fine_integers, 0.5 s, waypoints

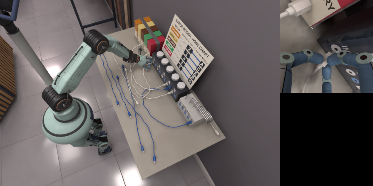R 674 206 45, 74 -2 -67, 31 -88 36, 12, tips 0 -15 132, 9 5 130, -13 9 133. Base. Camera 246 -564 1086, 20 45 -87, 91 -40 -1
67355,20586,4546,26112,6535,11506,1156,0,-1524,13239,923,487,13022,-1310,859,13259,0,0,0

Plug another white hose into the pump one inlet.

67998,20475,4945,25144,6318,12948,0,0,-926,12846,817,438,12983,-710,57,12666,3,-1,1
